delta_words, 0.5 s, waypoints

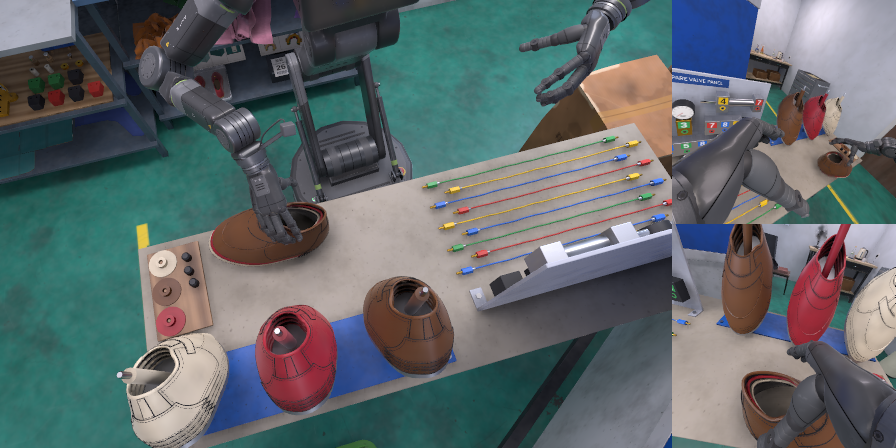R -112 846 383, 40 92 2, 8 -1 -100, 96, tips 15 -22 117, 21 115 120, 4 116 119, -12 117 116, -28 114 95. L 362 614 568, -84 53 -9, -7 7 100, 96, tips 16 12 123, 21 -102 125, 3 -106 126, -13 -107 122, -27 -102 104. Base. Camera 993, -2 92 38, 100 2 0

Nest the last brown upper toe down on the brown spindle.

R right 6 down 54 away 2 tipaway 0t500500500i500500499m500500500r500499500l500500501 L near 1t500499500i500497499m500500500r500501500l499497498 B500499500
